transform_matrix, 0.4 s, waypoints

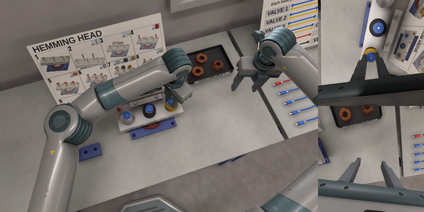R 538 -499 184, 1 0 -100, -27 -96 0, 66. L 563 -229 147, 0 0 -100, 90 44 0, 26. Base. Camera 233 -95 959, 37 -9 -93, -24 -97 0
right matrix: 0.962 -0.273 0.006 0.538 -0.273 -0.962 0.001 -0.499 0.005 -0.003 -1.000 0.184; gripper: 0.066
left matrix: -0.439 0.899 -0.003 0.563 0.899 0.439 0.000 -0.229 0.001 -0.002 -1.000 0.147; gripper: 0.026
base: 0.000 0.000 0.000

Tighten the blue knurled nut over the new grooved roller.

right matrix: 0.962 -0.273 0.006 0.538 -0.273 -0.962 0.000 -0.499 0.005 -0.002 -1.000 0.184
left matrix: -0.493 0.870 -0.004 0.563 0.870 0.493 0.001 -0.229 0.003 -0.002 -1.000 0.148; gripper: 0.041
